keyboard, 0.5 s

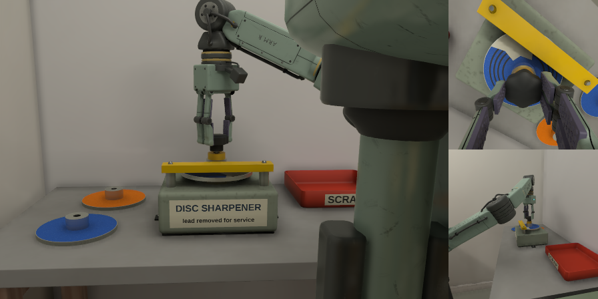R -16 119 839, 0 100 0, -78 0 -63, 46. Camera 304, 0 18 98, 100 0 0

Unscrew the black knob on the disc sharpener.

> f3 z15
